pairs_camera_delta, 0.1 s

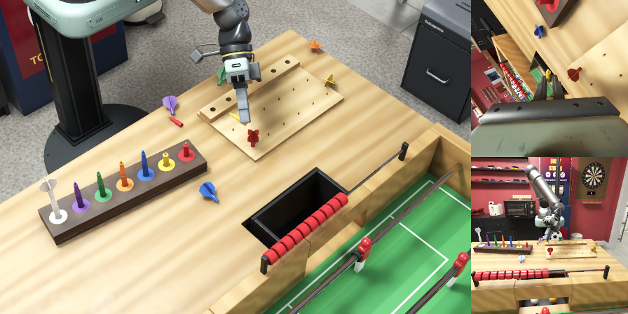R 20 -84 1415, 13 99 4, 9 -5 100, 10. Base. Camera 1130, 1 -65 -76

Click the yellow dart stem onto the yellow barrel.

position x=-33 y=+5 z=-11 rotation rx=-3.1 ry=-19.0 rz=-2.8 grip=-10 | base forward=+0 left=+0 turn_left=+0.0
